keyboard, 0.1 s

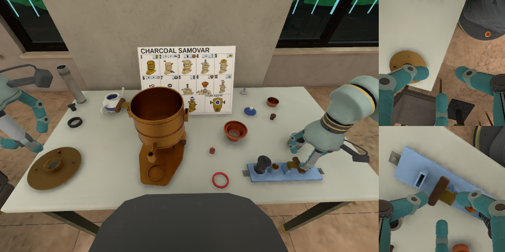R 365 467 291, 0 100 0, -100 0 -3, 44, tips 0 -29 146, 26 15 146, -26 15 147. L -314 262 205, 0 100 0, 78 0 -63, 42, tips 0 29 146, 25 -14 146, -25 -15 146. Base. Camera 570, 0 74 67, 100 0 0

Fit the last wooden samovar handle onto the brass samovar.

R> f7 L> x1
